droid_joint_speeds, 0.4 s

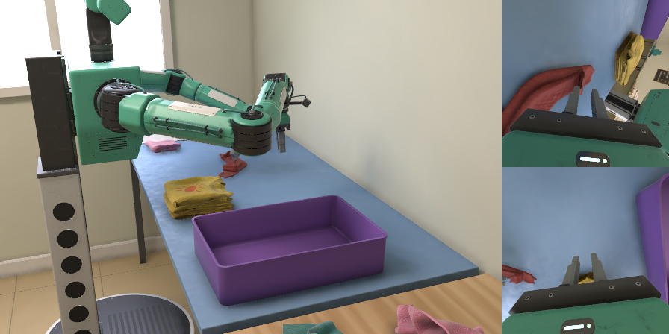R joints 83 46 -78 108 84 -96 71, 575 -212 211, 8 0 -100, -18 -98 -2, 23. L joints 75 43 -98 79 135 -83 -20, 540 195 59, -56 -56 -61, -42 -44 79, 23. Torso joints 637. Base. Camera -58 -1732 740, 31 89 -34, 94 -33 -2

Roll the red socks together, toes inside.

[0.00, 0.00, 0.00, 0.00, 0.00, 0.00, 0.00, 0.79, 0.31, 0.11, -0.14, 0.50, -0.39, 0.30, 0.43, 0.77, -0.002, 0.000, 0.000, 0.000]
